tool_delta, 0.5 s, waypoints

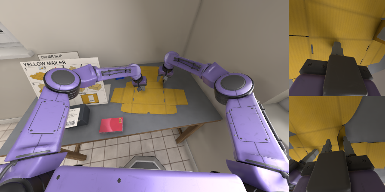R 128 508 557, -16 97 18, 98 17 -5, 40. L -6 548 504, 29 95 16, 96 -27 -9, 0. Base. Camera 565, 0 78 62, 100 0 0

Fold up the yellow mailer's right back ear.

R511527515480489497496 L497497510500499500500 B500500500
